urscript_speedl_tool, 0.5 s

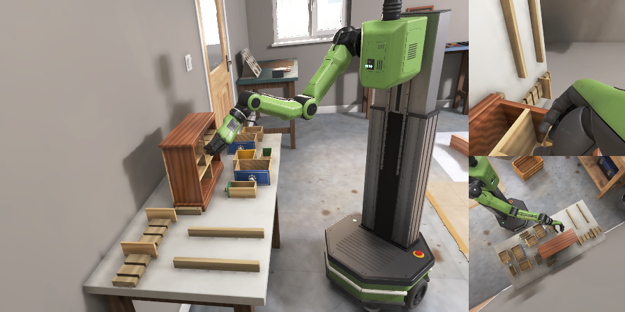R -130 454 1048, -75 63 19, -14 13 -98, 19, tips 15 30 124, 21 64 126, 4 63 125, -12 64 122. Base. Camera 663, -5 42 91, 99 11 0

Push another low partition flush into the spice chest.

speedl(in_tool([-0.017, -0.002, 0.021, 0.03, 0.01, 0.02]), a=5)
rq_move(206)
set_thumb([0.000, 0.000, 0.000])
set_index([0.000, 0.000, 0.000])
set_middle([0.000, 0.000, 0.000])
set_ring([0.000, 0.000, 0.000])
set_base([0.000, 0.000, 0.000])
